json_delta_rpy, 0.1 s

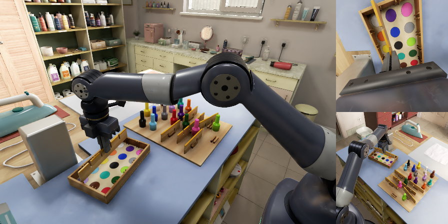R 649 263 78, 1 -4 -100, -97 -24 0, 3. Base. Camera 205 499 492, 53 -68 -51, -78 -63 2

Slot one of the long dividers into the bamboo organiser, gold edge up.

{"arm": {"position": {"x": 0.1, "y": 0.1, "z": -1.7}, "rotation": {"roll": 1.2, "pitch": -0.1, "yaw": 0.0}}}
